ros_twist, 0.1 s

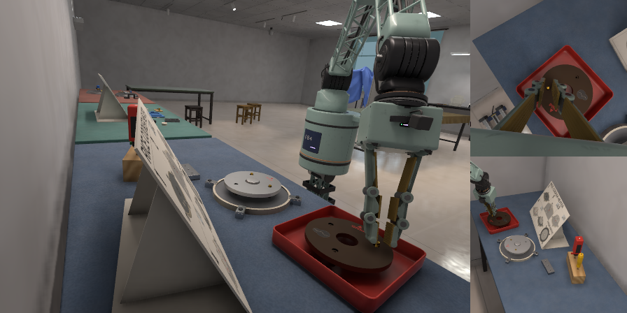R 741 780 72, 23 25 -94, 74 -67 0, 21. Camera 1217 1007 336, -49 -82 -30, -87 49 8

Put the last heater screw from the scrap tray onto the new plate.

twist: {linear: {x: 0.003, y: 0.002, z: -0.016}, angular: {x: 0.00, y: 0.00, z: 0.00}}
gripper: {position: 0.021}
